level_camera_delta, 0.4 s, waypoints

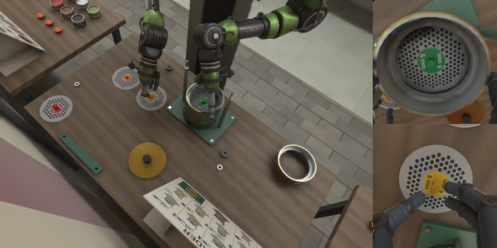R -104 797 565, 0 100 0, 36 0 93, 25, tips 0 -22 145, 12 20 147, -12 20 147. L 108 710 478, 0 100 0, 24 0 -97, 126, tips 0 79 144, 12 -81 143, -12 -81 143. Base. Camera 851, 5 89 46, 100 -6 0

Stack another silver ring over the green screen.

R500500500500500500501t500500501i500500500m500500500 L500500504500500500496t500480507i500517506m500517507 B500500500
